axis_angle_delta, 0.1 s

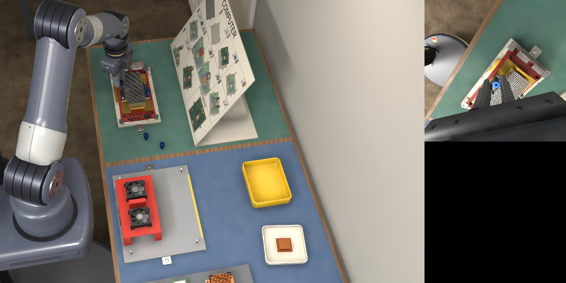R 301 424 879, 0 0 -100, 58 81 0, 20. Base. Camera 236 -845 2269, 17 57 -80, 98 -21 6

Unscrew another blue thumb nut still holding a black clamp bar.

position: 0.2 0.1 -0.1; rotation: 0.00 0.00 -1.00 27.5; gripper: 2.8
